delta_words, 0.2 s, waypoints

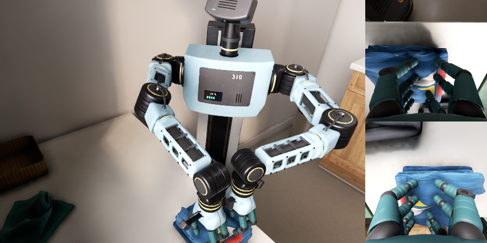R 88 692 459, 3 100 2, -60 0 80, 30, tips 19 -23 131, 19 23 131, -19 23 131, -19 -23 131. L 170 693 500, -3 100 -2, 60 0 -80, 30, tips 18 23 131, 19 -23 131, -19 -23 131, -19 23 131. Base. Camera 759, 1 56 83, 100 -3 0

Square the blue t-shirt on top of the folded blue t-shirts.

R right 1 down 1 near 1 tipaway 0 open 2t500499500i500501501m500500500r500499500 L down 1 near 1 open 1t500501500m500500500r500500500 B500500500
